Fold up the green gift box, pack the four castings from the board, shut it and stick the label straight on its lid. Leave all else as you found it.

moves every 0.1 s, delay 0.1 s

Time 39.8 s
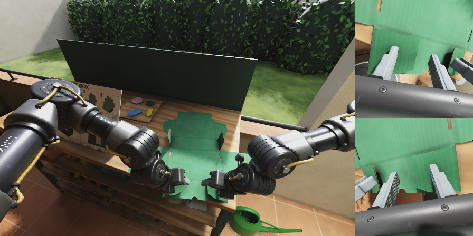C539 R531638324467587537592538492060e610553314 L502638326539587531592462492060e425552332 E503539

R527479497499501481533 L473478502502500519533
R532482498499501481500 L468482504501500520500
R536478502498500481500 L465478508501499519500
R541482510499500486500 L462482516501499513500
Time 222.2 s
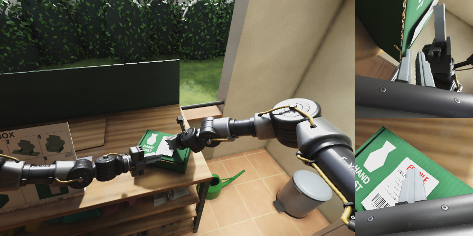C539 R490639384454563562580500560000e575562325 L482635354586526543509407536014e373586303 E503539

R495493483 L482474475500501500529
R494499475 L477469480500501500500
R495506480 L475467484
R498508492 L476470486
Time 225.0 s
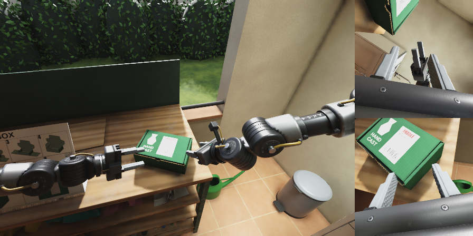C539 R517620352455564562580499560060e608545315 L469618341587526543510407536050e356573287 E503539

hold
hold
hold
hold
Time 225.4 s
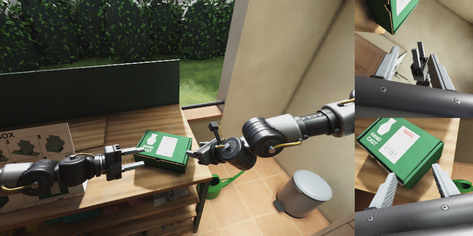C539 R517620352455564562580499560060e607545316 L469618341587526543510407536050e356573287 E503539

hold
hold
hold
hold
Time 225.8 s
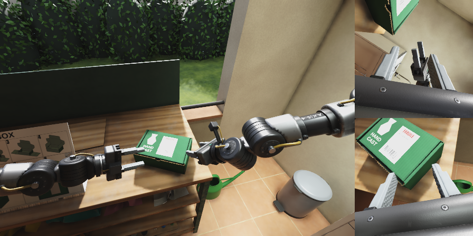C539 R517620352455564562580499560060e607545316 L469618341587526543510407536050e356573287 E503539

hold
hold
hold
hold
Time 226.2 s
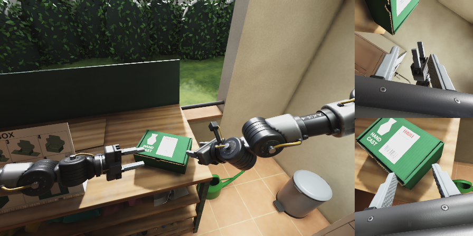C539 R517620352455564562580499560060e607545316 L469618341587526543510407536050e356573287 E503539

done
